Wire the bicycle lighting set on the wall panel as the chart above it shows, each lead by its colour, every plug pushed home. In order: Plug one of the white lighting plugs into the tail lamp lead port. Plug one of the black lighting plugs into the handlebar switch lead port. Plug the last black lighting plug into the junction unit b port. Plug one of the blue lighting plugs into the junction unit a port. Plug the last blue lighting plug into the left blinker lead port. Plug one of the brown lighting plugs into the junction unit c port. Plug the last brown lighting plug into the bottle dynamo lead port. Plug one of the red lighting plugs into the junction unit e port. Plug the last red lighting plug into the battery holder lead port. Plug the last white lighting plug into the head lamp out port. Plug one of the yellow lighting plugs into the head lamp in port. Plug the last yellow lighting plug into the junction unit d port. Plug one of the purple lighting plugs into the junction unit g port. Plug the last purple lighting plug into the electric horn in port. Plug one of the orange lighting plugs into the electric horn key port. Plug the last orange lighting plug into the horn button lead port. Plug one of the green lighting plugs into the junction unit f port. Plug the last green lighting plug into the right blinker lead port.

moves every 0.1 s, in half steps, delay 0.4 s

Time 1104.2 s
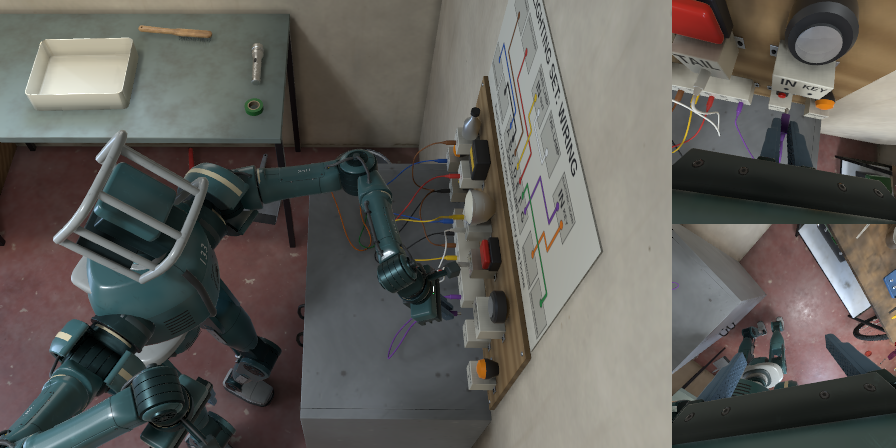C559 R436774319500600500453499412110e371749297 L560821395556583500500500400011e510792465

L503500501
L511498507
L520496510
L523496507
L522498503
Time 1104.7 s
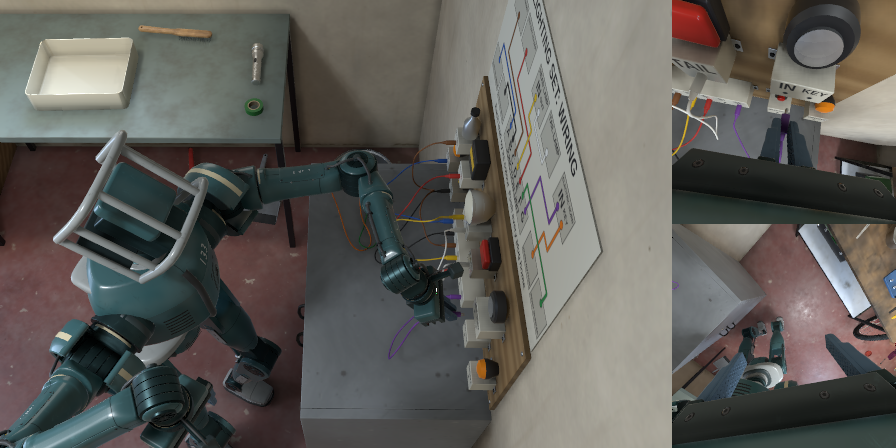C559 R436774319500600500453500412110e371749297 L561822395557582500500500400011e510792465

L521500499
L523500499499500498500
L527500497
L533500497
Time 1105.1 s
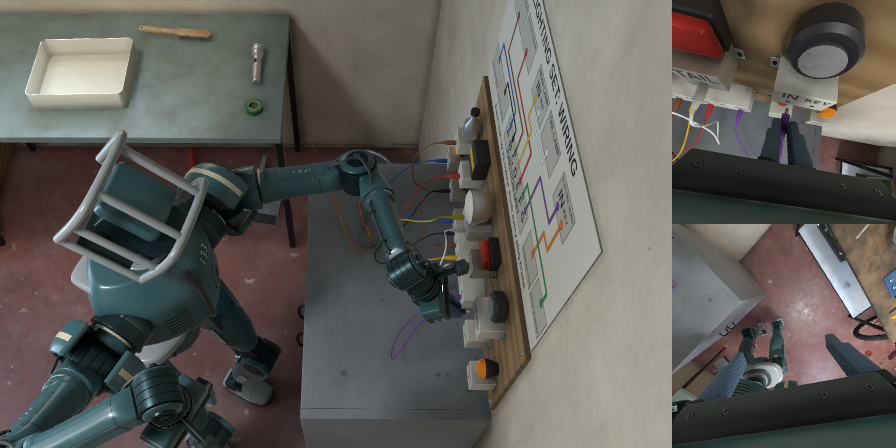C559 R436774319500600500453500412110e371749297 L564821397557582500500500400011e510792465

L531500498
L521500499
hold
L519500500
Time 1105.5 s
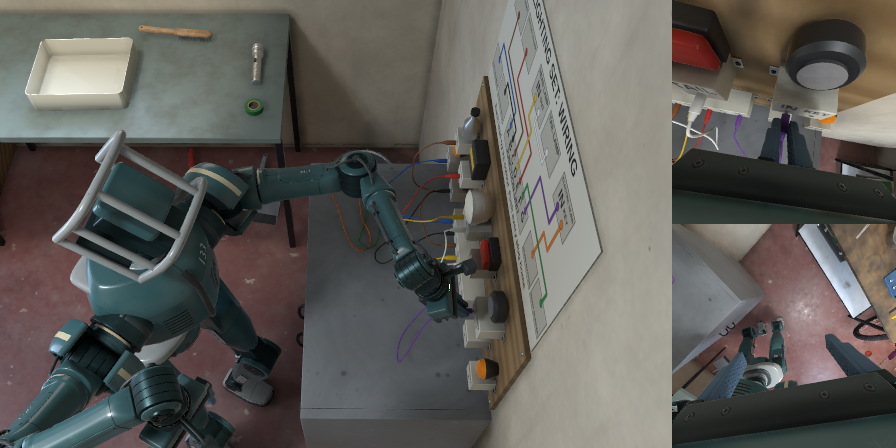C559 R436774319500600500453500412110e371749297 L568821397556583500500500400011e510792463

hold
L511500501
L503500501500500494511
L501500502
L500500500499500498500
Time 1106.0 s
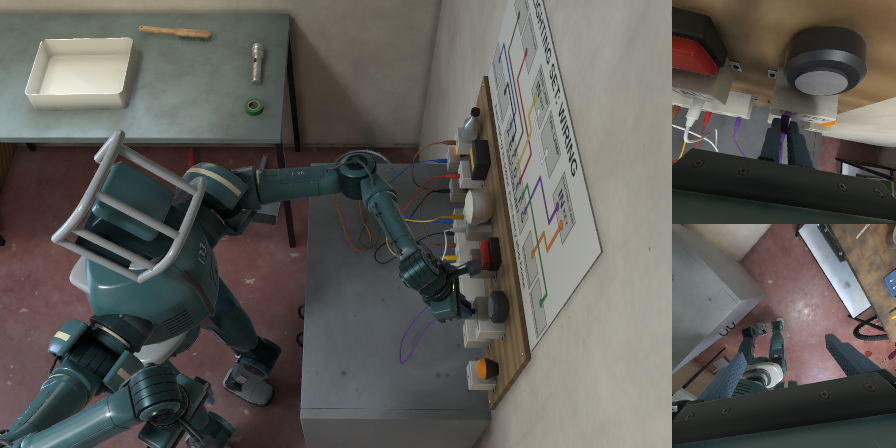C559 R435774319500600500453500412110e371749297 L569821397555583500500500400011e510792463

hold
L496496501
L480484505499498504500
L463468515499494511500
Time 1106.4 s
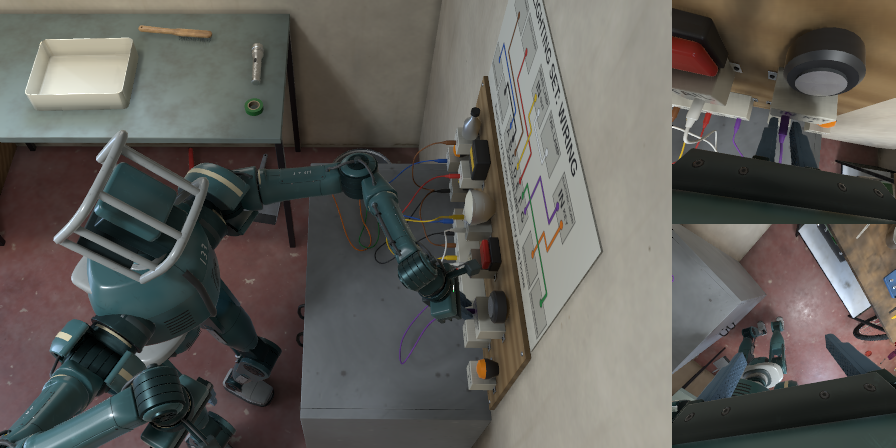C559 R436774319499600500453500412110e371749297 L569821397557582501500500400022e510793464

L442462541500480519500e494474521
L430468573500466525500e492476539
L436490602498452524500e490486556
L445514618496444518500e481482580
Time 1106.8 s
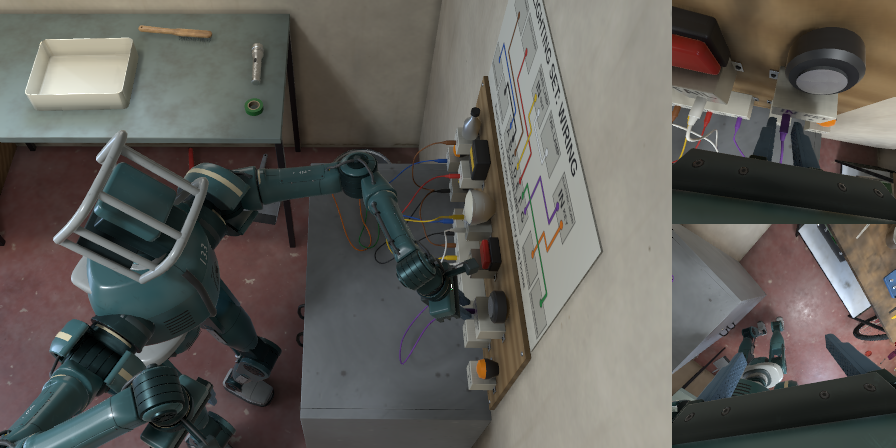C559 R436774319499600500453500412110e371749297 L568820397556583500501500400022e510792464

L450530625496440514500e473482589
L450534625497438510503e468490591
L448538621498438507500e465504588
L448542619498440507500
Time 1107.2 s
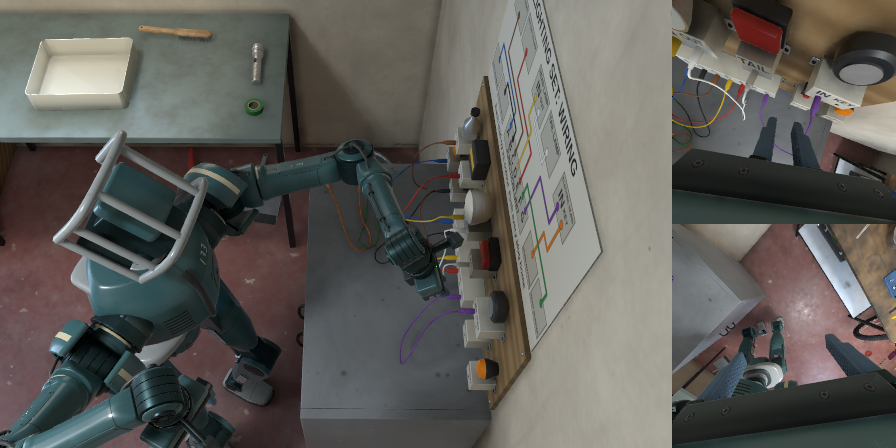C559 R436774319500600500453500412110e371749297 L553814413541591511527500404022e507787476

L446544615498442505500
L446548615499442503500
L445550612501444502500
L444552610501444502500
